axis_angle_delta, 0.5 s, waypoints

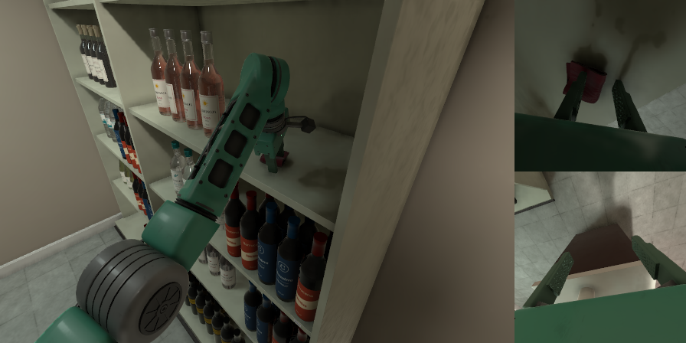R 318 -252 968, 0 0 -100, 0 -100 0, 104. L 690 431 1284, 37 16 -91, -84 -36 -40, 43. Base. Head 46 32. Camera 263 65 1601, 60 61 -52, 72 -70 0

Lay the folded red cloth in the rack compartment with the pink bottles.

right position: -0.1 -0.1 0.0; rotation: -0.56 0.82 -0.07 0.1
left position: -1.0 -0.5 -0.3; rotation: -0.38 0.93 0.00 8.6; gripper: 4.8
base: 0.0 0.0 0.0
